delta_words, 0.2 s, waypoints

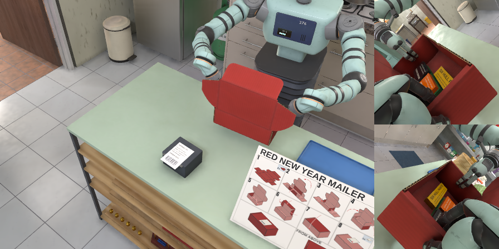R 162 950 1075, 0 100 0, 86 0 -51, 3, tips 13 31 104, 18 46 105, 3 47 105. L 365 952 948, 0 100 0, 86 0 -52, 3, tips 12 -31 104, 18 -46 105, 3 -47 105. Base. Camera 1102, 0 71 70, 100 -1 0

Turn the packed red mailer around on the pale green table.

R left 1 up 1 away 1 close 3t505534480i498477487m501487493 L left 1 up 1 away 1 tipaway 0 close 3t505464478i498526485m501511494 B498482500
